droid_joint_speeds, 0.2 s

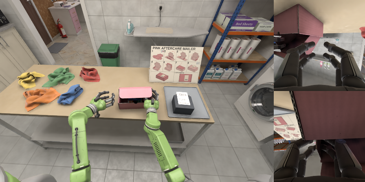R joints -20 -13 28 82 -63 -29 -9, 657 -91 930, 100 -5 -3, 6 100 8, 0, tips 19 -11 145, 18 3 143, -18 8 144, -18 -6 145. L joints 16 -16 31 97 67 -67 -119, 613 182 941, 86 -42 -30, 44 90 -1, 22, tips 19 19 147, 18 -19 147, -18 -19 146, -18 19 147. Torso joints 666. Base. Head 0 46. Camera 112 2 1514, 69 1 -72, 1 -100 0

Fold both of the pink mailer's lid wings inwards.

[0.00, 0.01, 0.00, -0.01, 0.00, 0.00, 0.00, 1.00, 0.000, 0.000, 0.000, 0.000, 0.000, -0.005, 0.000, 0.000, 0.000, 0.000, 0.000, 0.000, 0.14, 0.60, 0.38, -0.55, 0.36, -1.28, 0.84, 0.91, 0.000, -0.020, 0.000, 0.000, 0.012, 0.000, 0.000, 0.010, 0.000, 0.000, -0.019, 0.000, -0.001, 0.000, 0.000, 0.00, 0.00, 0.00]
